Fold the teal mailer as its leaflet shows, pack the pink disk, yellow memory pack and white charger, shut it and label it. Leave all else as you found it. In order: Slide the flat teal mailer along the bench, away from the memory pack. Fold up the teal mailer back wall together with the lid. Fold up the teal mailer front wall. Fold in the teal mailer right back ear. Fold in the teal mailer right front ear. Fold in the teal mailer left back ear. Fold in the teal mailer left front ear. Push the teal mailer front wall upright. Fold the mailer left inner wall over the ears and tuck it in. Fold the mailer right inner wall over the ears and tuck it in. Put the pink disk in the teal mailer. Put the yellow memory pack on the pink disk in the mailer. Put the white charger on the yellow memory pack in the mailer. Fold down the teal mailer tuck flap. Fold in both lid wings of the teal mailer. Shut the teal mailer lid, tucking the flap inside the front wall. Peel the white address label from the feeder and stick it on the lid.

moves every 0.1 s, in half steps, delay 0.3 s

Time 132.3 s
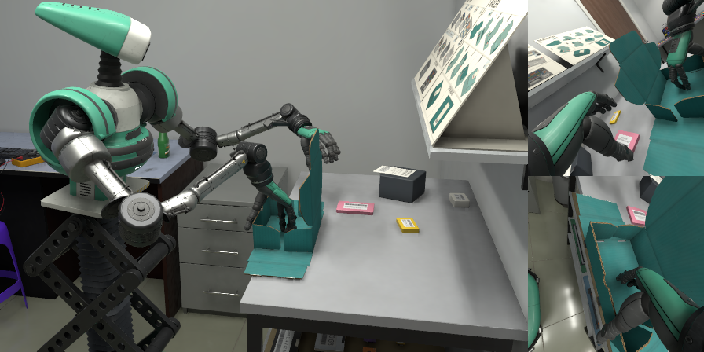C518 R500652612478596486583526549096t515487623i521605624m504606625r487607622l472603603e431621552 L539627677527586456457552574088t515505625i521401625m504402626r487401622l473401605e444628742

L432522486489448489500e378560464
L441538493489446489500e370572422
L451548500491446488500e361570383
L455556505491446488500e357552354
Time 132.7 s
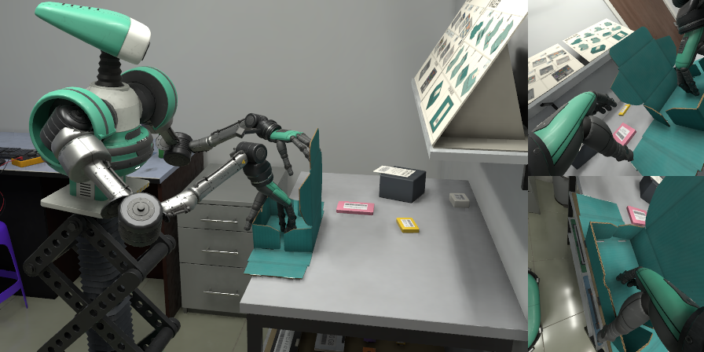C518 R500652612478596486583526549096t515488623i521605624m504607625r487607622l472603603e431621552 L524630675547581464438559551088t515505625i521401625m504402626r487401622l473401605e419637742

L465546505493458492500e388524379
L483524500497480497500e448506439
Rt500501500m501498502 Le489502483
L504504499501500502500
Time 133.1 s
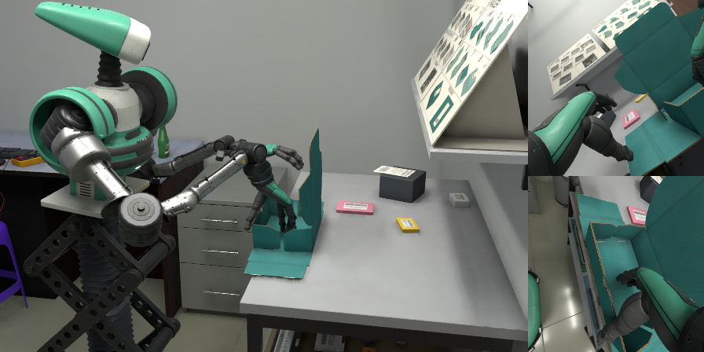C518 R500652612478596486583526549096t515488623i521605624m504607625r487607622l472603603e431621552 L514640676564574480429567522088t515505625i521401625m504402626r487401622l473401605e391647717

Rt500502500
hold
Rt500502500
hold
